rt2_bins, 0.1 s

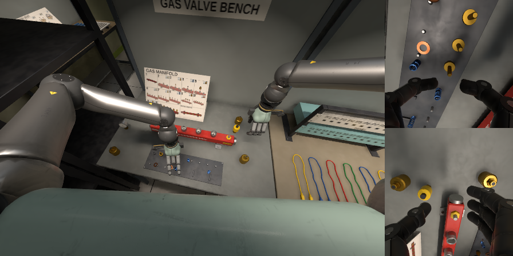R 517 -291 178, -1 1 -100, -100 -2 1, 55, tips 0 -37 144, 23 35 146, 0 36 147, -23 36 147. L 388 108 66, 0 -1 -100, 100 9 0, 29, tips 0 24 129, 23 -102 129, 0 -23 131, -23 -103 129. Base. Head 2 57. Camera 126 2 752, 54 2 -84, 4 -100 0

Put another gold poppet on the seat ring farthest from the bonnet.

0 128 128 128 128 128 128 143 128 128 128 128 128 128 128 128 128 128 128 128 128 127 123 128 128 128 205 128 126 128 128 128 128 128 130 128 128 128 128 128 128 128 128 128
